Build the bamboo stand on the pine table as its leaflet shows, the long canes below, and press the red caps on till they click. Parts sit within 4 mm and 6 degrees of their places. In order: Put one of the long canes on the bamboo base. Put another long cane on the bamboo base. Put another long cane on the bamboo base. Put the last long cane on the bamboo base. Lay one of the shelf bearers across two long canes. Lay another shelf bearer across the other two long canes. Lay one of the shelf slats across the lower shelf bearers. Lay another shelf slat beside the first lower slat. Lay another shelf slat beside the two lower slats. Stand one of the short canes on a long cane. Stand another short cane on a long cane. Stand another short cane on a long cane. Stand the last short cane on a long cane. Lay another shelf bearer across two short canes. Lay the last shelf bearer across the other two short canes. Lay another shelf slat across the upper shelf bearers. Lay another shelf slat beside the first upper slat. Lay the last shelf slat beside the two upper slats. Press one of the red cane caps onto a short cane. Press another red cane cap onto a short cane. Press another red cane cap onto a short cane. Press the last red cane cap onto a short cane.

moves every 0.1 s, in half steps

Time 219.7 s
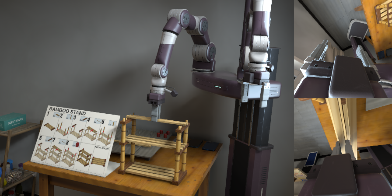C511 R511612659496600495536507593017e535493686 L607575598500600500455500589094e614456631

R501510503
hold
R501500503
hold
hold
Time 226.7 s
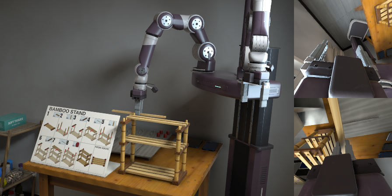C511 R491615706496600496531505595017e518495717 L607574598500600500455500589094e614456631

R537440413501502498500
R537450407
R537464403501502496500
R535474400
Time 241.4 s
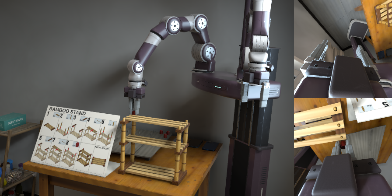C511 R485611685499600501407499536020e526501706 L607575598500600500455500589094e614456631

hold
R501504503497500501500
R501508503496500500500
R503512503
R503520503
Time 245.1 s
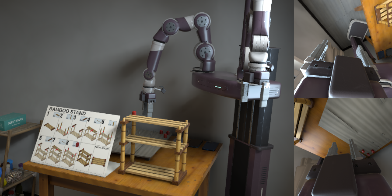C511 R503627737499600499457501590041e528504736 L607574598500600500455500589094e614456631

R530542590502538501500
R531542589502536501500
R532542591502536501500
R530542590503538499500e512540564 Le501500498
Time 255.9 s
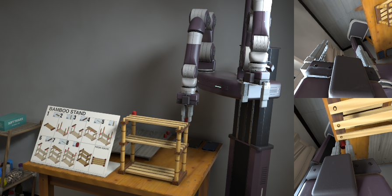C511 R548611660500600499407500536020e560492690 L607574598500600500455500589094e613456630

R501514503
R500520504
R499520504
hold
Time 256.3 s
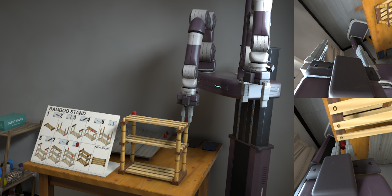C511 R548612660499600498407500536020e559492690 L607575598500600500455500589094e613456630

R500508504
R500500504
R499492504
R499488504
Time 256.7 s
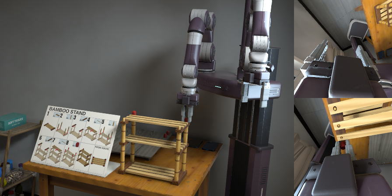C511 R548611660500600499407500536020e560492690 L607575598500600500455500589094e613456630

R501490503
hold
hold
hold
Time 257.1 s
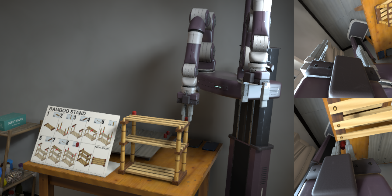C511 R548610660500600499407500536020e560491691 L607574598500600500455500589094e613456630

R499504502
R499510502499500502521
R499508504
hold
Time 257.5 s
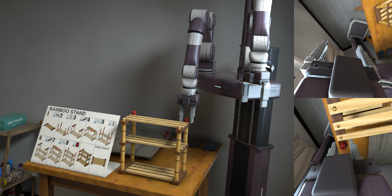C511 R548612660499600499407499536041e560492690 L607574598500600500455500589094e613456630

hold
R501494503
R501472503
R499452504
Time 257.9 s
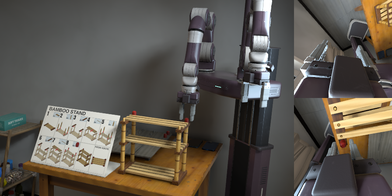C511 R548608660499600498407499536041e560490691 L607575598500600500455500589094e613456630

R488454508501506498500
R477470517501512498500
R458490527500522500500
R442506536500532500500
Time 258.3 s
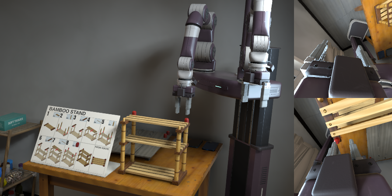C511 R542603664499600498412500547041e558485696 L607574598500600500455500589094e613456630

R431512540500538500500
R430512544502538501500
R434514546502538501500
R439516550499538502500
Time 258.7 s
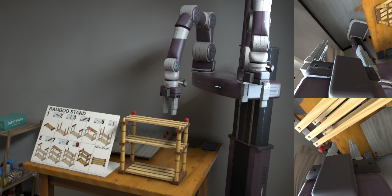C511 R527606673500600499429501570041e549487699 L607574598500600500455500589094e613456630

R449518556501540503500
R459520564501540503500
R468526569501538503500
R478528575502538501500
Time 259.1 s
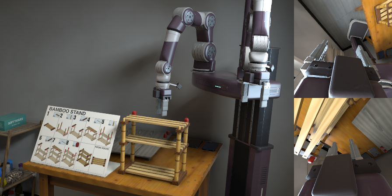C511 R519611687499600499452501588041e542490704 L607574598500600500455500589094e613456630

R487530581502538501500e478516537
R495534586502538501500e481520540 Le502504505
R504536591501538503500
R509538595501540503500
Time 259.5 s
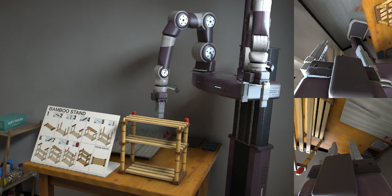C511 R518619705499600499479501598041e537494713 L607574598500600500455500589094e614456631

R516540600502540501500e485528556 Le501500498
R520542601502538501500e493534564 Le501500498
R521542602500538500500e481534568
R521542602500538500500e462534573
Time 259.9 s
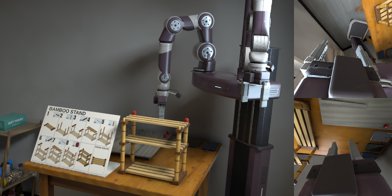C511 R523628727499600500508500600041e531500726 L607574598500600500455500589094e614456631

R520540601500538500500e468536586 Le502498501
R518540601502538501500
R520542601502540501500
R522542600502540501500
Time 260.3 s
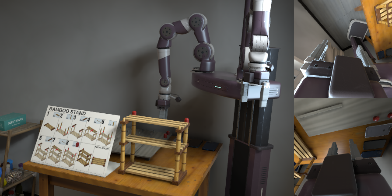C511 R527637749500600499536501593041e527509746 L607574598500600500455500589094e614456631

R521540598502538501500
R519540597504538501500
R520542600504540500500
R518542599503540499500
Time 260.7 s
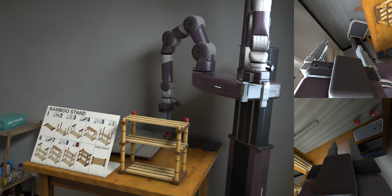C511 R531646771500600499561501579041e533518766 L607574598500600500455500589094e614456631

R517540596502538501500
R519542597502538501500
R518542599502538501500
R517540598502538501500e541550543 Le501500498
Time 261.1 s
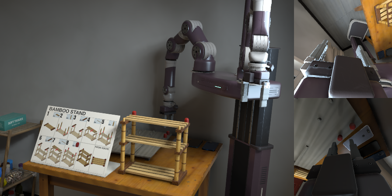C511 R536656792500600500581500559041e540528781 L607574599500600500455500589094e614456631

R516532583502532501500e538544529 Le501500498
R515524563502524501500
R508512535503514499500
hold
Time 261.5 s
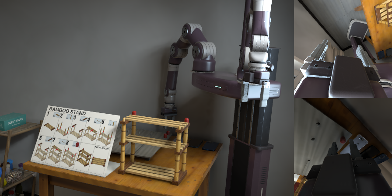C511 R538660803500600500589500546041e546536787 L607574599500600500455500589094e613456630

hold
hold
hold
hold
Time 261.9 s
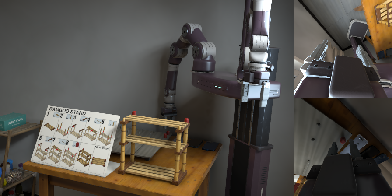C511 R538660803500600500589500546041e546536787 L607574599500600500455500589094e613456631

hold
R500498496
hold
hold
hold
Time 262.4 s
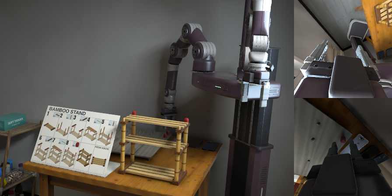C511 R538660802500600500589500546041e546535786 L607574599500600500455500589094e613456631

R500506500501500503500
R501514498501498503500
R501518498
R501520498499500502500
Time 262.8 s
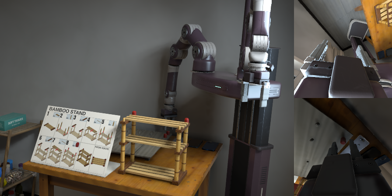C511 R538663803499600501588500547041e546538787 L607574599500600500455500589094e613456631

R501524496
R501524498
R500518500
R500510500
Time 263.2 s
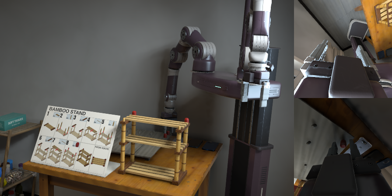C511 R538668802499600500588501547041e546543787 L607574599500600500455500589094e614456631

hold
hold
R500498500500500500460
hold
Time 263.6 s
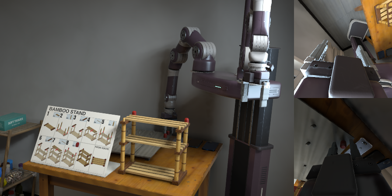C511 R538669802499600500588501547029e546544787 L607574599500600500455500589094e613456631

hold
hold
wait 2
R501474498
R500448496
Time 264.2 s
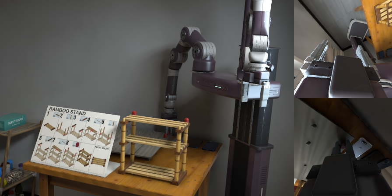C511 R538667803499600500588501547020e546542787 L607574599500600500455500589094e613456631

R494438481500494500500
R488442463500486500500
R478442440501476498500
R470442420499468497500
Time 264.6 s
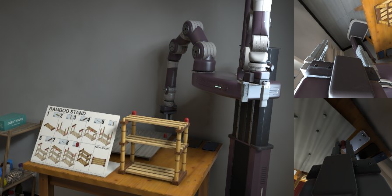C511 R535654795499600501584500555020e543528782 L607574599500600499455501589094e613456631

R467442411498464499500
R468444409498464499500
R470444410498466499500
R469444411498466499500
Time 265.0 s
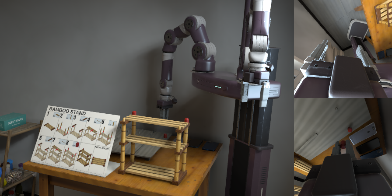C511 R528642776499600501567500575020e535515769 L607574598500600500455501589094e613456631

R467444413498464499500
R467442413498464499500
R467442413498466499500
R465442412498466499500
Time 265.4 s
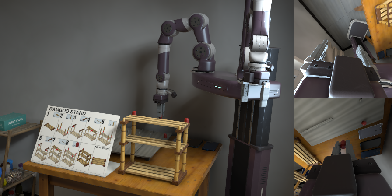C511 R521630757499600501545500589020e529503753 L607574598500600500455501589094e613456631

R465442412498464499500e483446425 Le501500498
R467442413498464499500e476444427 Le501500498
R467442413498466499500e479444426 Le499500502
R465442412498464499500e479444426 Le500500504
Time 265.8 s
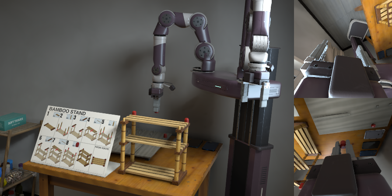C511 R514618738499600501521499598020e523491737 L607574598500600500455500589094e613456630

R469446411498464499500
R475452414498466499500
R484464430498474499500
R491476450498482499500
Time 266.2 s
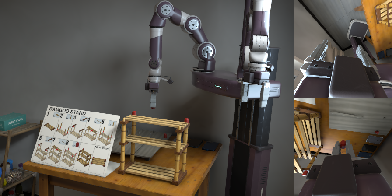C511 R509608721499600501497499600020e518481722 L607575598500600500455500589094e614456631

R493480461498484499500
R494482464498484499500e500484470 Le499500502
R497484463500486500500e507486471
R498482448500480500500e525490462
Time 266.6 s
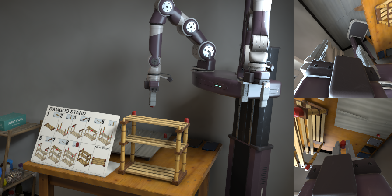C511 R508605712499600500486500599020e518478715 L607574598500600500455500589094e614456631

R504476422502470501500e541488449
R512476406500464500500e544490440 Le501498498
R521482399498462499500e540496438
R530492398498462499500e538502438
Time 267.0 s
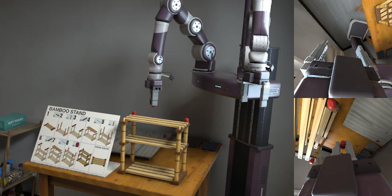C511 R510601693499600501462499593020e527476703 L607574598500600500455500589094e614456631

R536496398498462499500e538508438
R541502402498464499500e538510439
R544506401498464499500e537514441
R545506402496464499500e538518444
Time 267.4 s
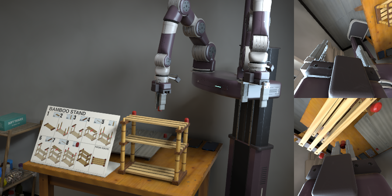C511 R517601674499600501441498581020e536479689 L607574598500600500455500589094e614456631

R547506402497464497500e537520448
R547508402499462497500e537526448
R545508402498462499500e536530449
R547506402498464499500e535532453
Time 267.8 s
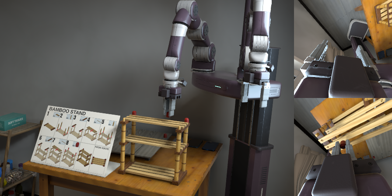C511 R527603650499600501419498559020e544484678 L607575598500600500455500589094e614456631

R547506402497464497500e537534454
R541506413497468497500
R532506431496474499500
R522504459498482499500
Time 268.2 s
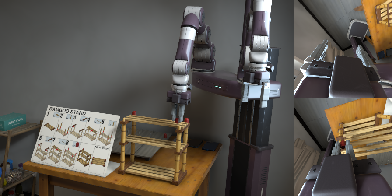C511 R535604632499600501409499540020e551491669 L607575598500600500455500589094e614456631

R510500485
hold
hold
hold
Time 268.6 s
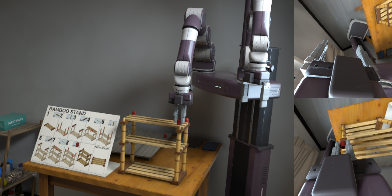C511 R536604629499600500406499535020e552492668 L607575598500600500455500589094e614456632

hold
hold
R500498504
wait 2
R502498505
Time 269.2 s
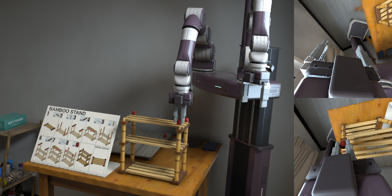C511 R536604629500600500406500535020e552492668 L607575598500600500455500589094e614456631

R504502512
R506504519498500499500
R506504519
R503506514
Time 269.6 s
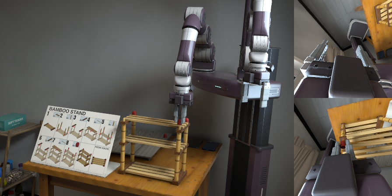C511 R537605631500600499407500536020e552491669 L607575598500600500455500589094e614456631

R501506509
R500508504
R501510503
R501514503
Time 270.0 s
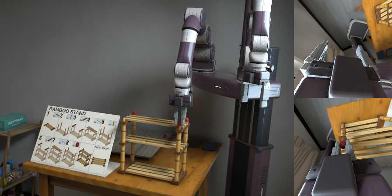C511 R537607632500600499406500535020e551492668 L607575598500600500455500589094e614456631

R501514503
R501512503
R501506503
hold
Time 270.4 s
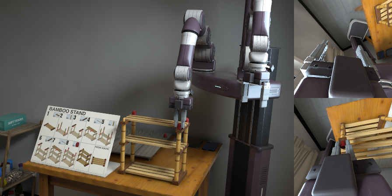C511 R537610632500600499406500535020e551494667 L607575598500600500455500589094e614456631

hold
R501504503
R501510503503500499500
R501514503
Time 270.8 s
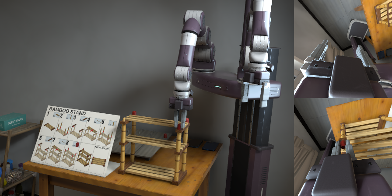C511 R537611632500600500406500535020e551495667 L607574598500600500455500589094e614456631

R501520503
R500520504
R500518506
R500510506
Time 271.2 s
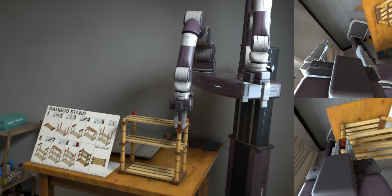C511 R538611632500600500406500535020e551495667 L607575598500600500455500589094e614456631

R500502504
R500494504
R500490504
hold
